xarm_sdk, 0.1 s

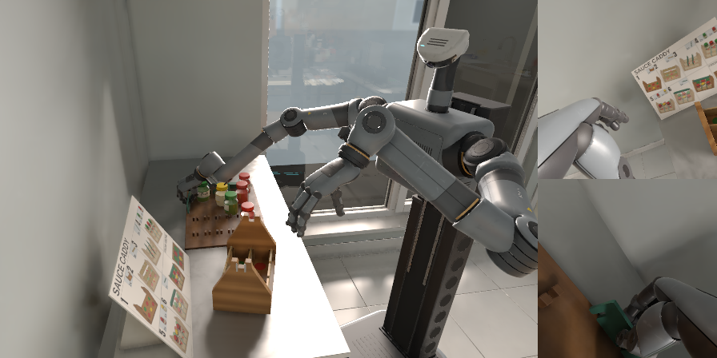R 676 -592 48, -8 -33 -94, 97 -25 0, 1, tips 17 38 123, 24 56 124, 6 55 124, -13 41 63. L 569 188 398, 0 0 -100, -100 0 0, 96, tips 17 13 122, 29 -106 123, 6 -107 125, -18 -107 121. Camera 947 724 811, -39 -80 -45, -90 43 2
right.set_servo_cartesian([676.0, -591.6, 48.3, 179.8, 20.1, 75.5])
right.set_gripper_position(7)
right.move_thumb(17.0, 38.2, 123.4)
right.move_index(24.3, 55.9, 124.3)
right.move_middle(5.6, 54.9, 124.3)
right.move_ring(-13.2, 40.7, 63.0)
left.set_servo_cartesian([568.7, 187.5, 397.7, 179.9, 0.0, -90.0])
left.set_gripper_position(850)
left.move_thumb(16.9, 12.6, 122.0)
left.move_index(29.1, -106.0, 123.5)
left.move_middle(5.6, -106.9, 124.6)
left.move_ring(-18.0, -107.0, 121.0)

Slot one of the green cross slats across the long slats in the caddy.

right.set_servo_cartesian([676.5, -591.4, 72.6, 179.7, 20.0, 75.5])
right.set_gripper_position(0)
right.move_thumb(18.8, 53.4, 117.6)
right.move_index(23.3, 46.9, 121.5)
right.move_middle(5.6, 47.7, 120.6)
right.move_ring(-13.2, 40.7, 60.3)
left.set_servo_cartesian([568.3, 187.7, 397.9, 180.0, 0.0, -90.0])
